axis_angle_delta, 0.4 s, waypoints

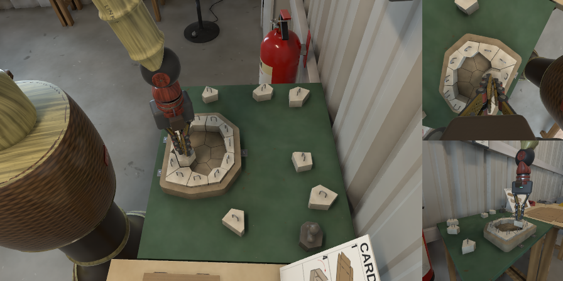R 416 -50 96, 0 0 -100, -99 -11 1, 3. Base. Camera 436 -567 780, 7 60 -80, 97 -23 -9

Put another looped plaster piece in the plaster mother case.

position: 0.0 0.0 -2.5; gripper: 0.0
base: 0.0 0.0 0.0
